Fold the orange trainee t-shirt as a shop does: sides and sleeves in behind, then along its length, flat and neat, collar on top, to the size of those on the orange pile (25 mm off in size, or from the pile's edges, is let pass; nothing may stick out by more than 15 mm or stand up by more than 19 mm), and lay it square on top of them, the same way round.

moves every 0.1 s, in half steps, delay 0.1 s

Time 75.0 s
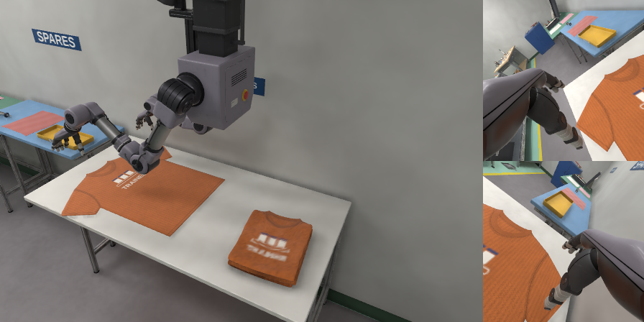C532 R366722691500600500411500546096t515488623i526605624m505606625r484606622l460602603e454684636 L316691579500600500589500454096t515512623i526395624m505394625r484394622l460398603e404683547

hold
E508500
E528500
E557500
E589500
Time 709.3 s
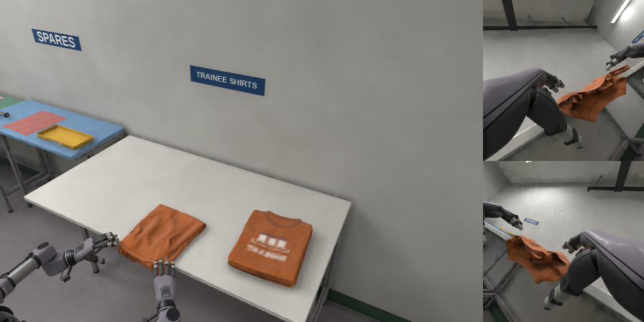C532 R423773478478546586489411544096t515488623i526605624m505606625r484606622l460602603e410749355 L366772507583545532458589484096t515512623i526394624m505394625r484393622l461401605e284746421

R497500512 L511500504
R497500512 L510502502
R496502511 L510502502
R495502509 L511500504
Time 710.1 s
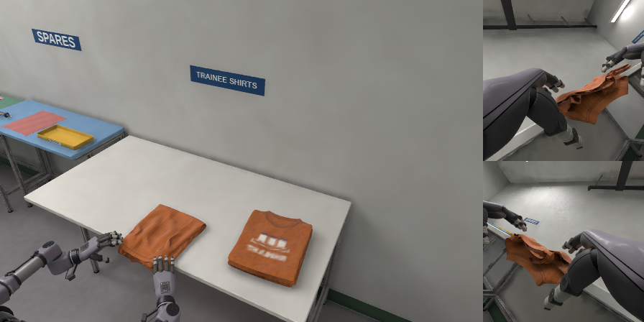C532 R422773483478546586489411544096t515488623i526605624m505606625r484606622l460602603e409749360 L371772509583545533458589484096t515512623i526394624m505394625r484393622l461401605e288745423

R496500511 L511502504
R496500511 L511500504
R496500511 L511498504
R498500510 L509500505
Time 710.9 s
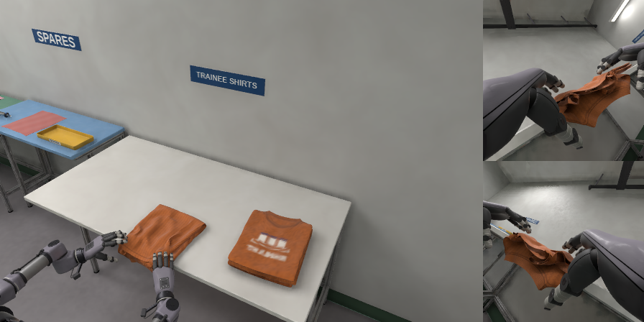C532 R420773488478546586489411544096t515488623i526605624m505606625r484606622l460602603e409748365 L375773511583545533458589484096t515512623i526394624m505394625r484393622l461401605e292744426

R496500511 L511500504
R496500511 L511500504
R498498510 L509500505
R498500510 L509500505
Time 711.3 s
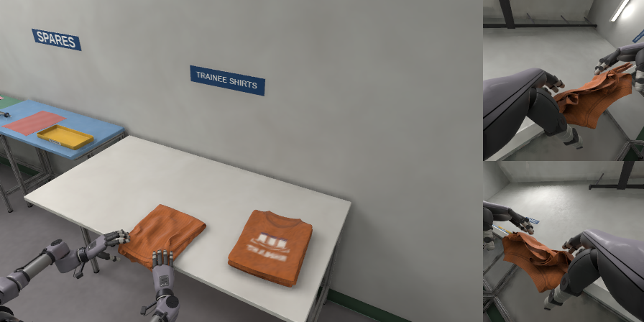C532 R420773490478546586489411544096t515488623i526605624m505606625r484606622l460602603e408747367 L377773512583545532458589484096t515512623i526394624m505394625r484393622l461401605e294743427

R497500512 L511500504
R497498512 L511498504
R499498512 L509500505
R498500510 L509502505
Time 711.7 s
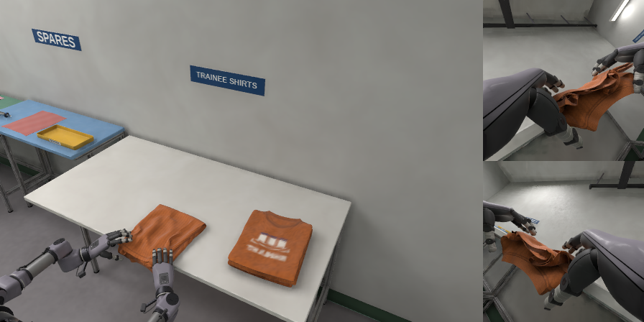C532 R419773492478546586489411544096t515488623i526605624m505606625r484606622l460602603e408746370 L380773513583545533458589484096t515512623i526394624m505394625r484393622l461401605e296742429

R496500511 L511500504
R496498511 L511498504
R496496511 L511498504
R496498511 L510498502
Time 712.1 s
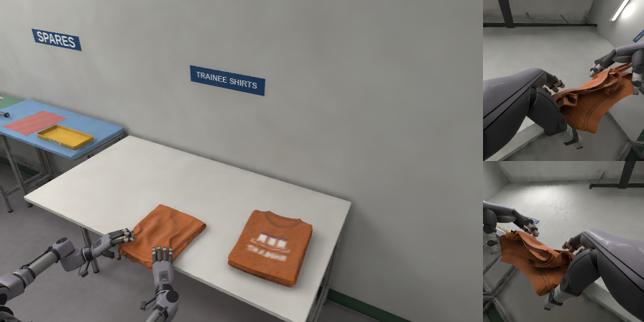C532 R418773495478546586489411544096t515488623i526605624m505606625r484606622l460602603e408746372 L382772513583545532458589484096t515512623i526394624m505394625r484393622l461401605e298741430

R496498511 L510498502
R498498510 L509500505
R499496512 L509498505
R499494512 L509496505
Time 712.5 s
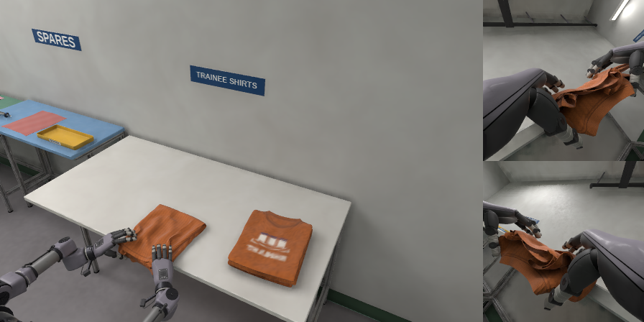C532 R418772497478546586489411544096t515488623i526605624m505606625r484606622l460602603e408745374 L384772514583545532458589484096t515512623i526394624m505394625r484393622l461401605e299740431

R498494510 L510494502
R496496506 L507496501
L504498500
hold
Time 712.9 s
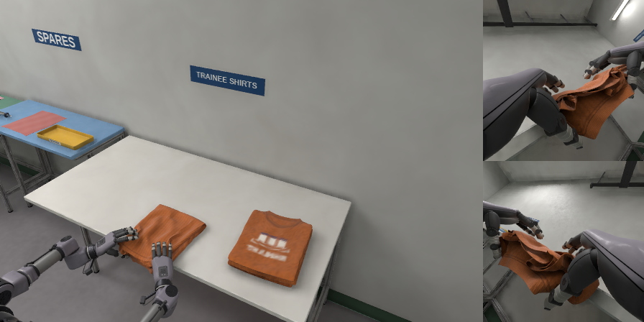C532 R417771498478546586489411544096t515488623i526605624m505606625r484606622l460602603e407744375 L385771515583545533458589484096t515512623i526394624m505394625r484393622l461401605e301740432

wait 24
R501500497t500504501i500499500 L497500499t500497501i500502501m500504500r500503500l500499500
R503504483i500497501m500496500r500496500l501497502 L484504494i500504501r500504500
R509510465t500509502m500498500r501494500l501495503 L468508488t500495501i499505501m500501500r500501500l500501501
R513510446503500501500t500503501r500499500l500499500 L449510479m500503500r500503500
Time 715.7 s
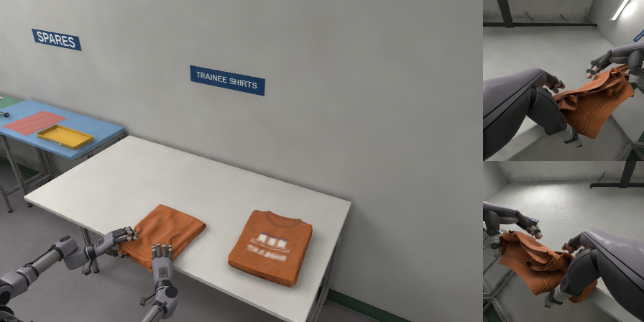C532 R418772495478546586489411544095t515492624i525601626m505604625r484602622l461600604e407746372 L382772514583545533458589484096t515509624i526399625m505397625r484397622l461400604e298742430

R519506435t500503500i500498499m500497500r500499500l500499500 L438506475t500494502i500502501r501506500l501504502
R520500427503494501500t500502500m500495500r500496500l500498501 L436502469501506497500t500484503i500507502m500506501r501508500l501504502
R518494426504486500500t500503499i500497499m500495500l501497501 L437496467502512495500t500497500i500504500m500502500r500501500l500502501
R513490431507482501500t500504500i500497499m500495500r500495500l501497501 L442490467501518493500t500500499i500502499m500504500r500501500l500502501
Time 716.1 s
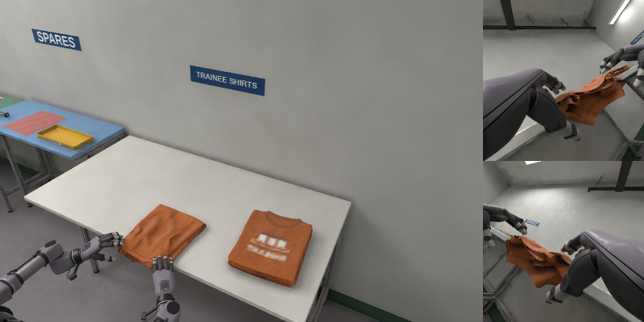C532 R422772480474544586487410542087t515497625i525597627m505600625r485599622l462595607e411749358 L368772507585544529458590486079t515497626i525405627m505401626r485403622l462405607e286745424

R506490434508480503500t500504500i500496498m500495500r500495500 L448490466501522493500t500504498i500500499m500504500r500504500l501503501
R503492442509478505500t500504500i500499499m500495500r500495500l500498501 L454490466502524490500t500500499i500502499m500505500r500504500
R503492448509476505500t500505500i500497500m500495500r500495500l501496502 L460492470502524490500t500497500i500504500m500505500r500505500l501503501
R504492461509476505500t500505500i500495500m500495500r500495500l501495502 L471492478502522490500t500496500i500504500m500505500r500505500l501503501
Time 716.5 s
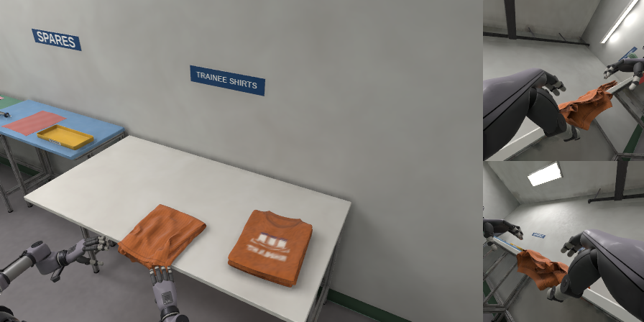C532 R422770466460538583484407534077t516502624i525593625m505594625r485593622l462592608e418748350 L358770499591538515462592494079t515500624i525406625m505406625r485406622l463409608e278744424

R504494470509476505500t499505500m500495500r500495500l501495502 L475494483500522491500t500495500i500505500m500505500l501505501
R502498479507480506500i500496500m500495500r500495500 L483496490500520491500m500505500r500505500l501504501
R502498486506482504500t500505500m500499500l500498500 L487498495500518491500t500496500i500504500m500504500r500504500
R501500493503488503500t501514500i499493500m500496500 L492500497500512496500t500495500m500501500
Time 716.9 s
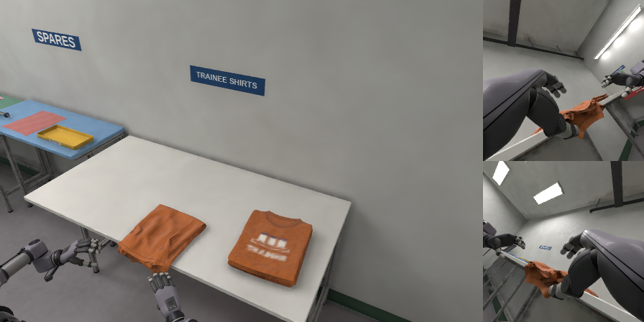C532 R422769461446532578482405526066t515507624i524588626m505588625r486587622l464587610e423745353 L354769496595532502468595500068t515495625i524411625m505412625r486412622l464413609e278741430

Rt500501500i500499500m500499500 Lt500485499i499507500m500504499
Rt500497500m500498500 Lt500499500i500502500m500501500
Ri500502500
Li500498500
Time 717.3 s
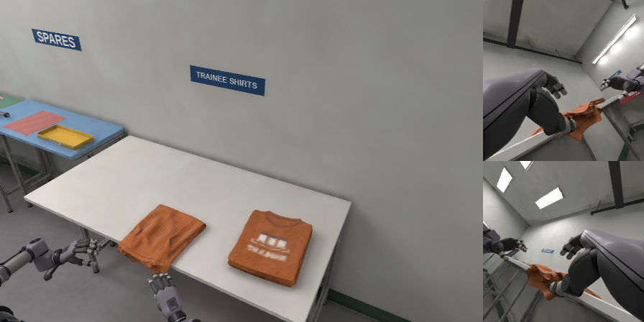C532 R422769460444531577482405525063t515508625i524586626m505586625r486587622l464587609e423745354 L354769495595532500468595500060t515490625i524415626m505414625r486413622l464414609e279741432

hold
B501500500
B510500500
B525499500
